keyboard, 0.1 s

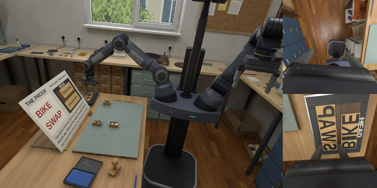R -345 627 1206, 0 100 0, -100 0 5, 49. L 463 252 628, 0 100 0, -96 0 28, 110. Base. Camera 667, 4 45 89, 100 -8 0

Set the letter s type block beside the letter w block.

R> z15
